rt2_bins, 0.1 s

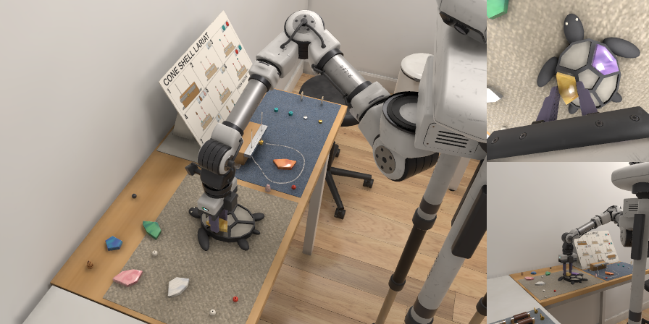R 631 87 50, 0 1 -100, -20 -98 -1, 31. Base. Camera 351 832 1040, 20 -69 -70, -96 -28 0

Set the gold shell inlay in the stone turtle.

0 127 129 125 128 128 128 205 128 128 128
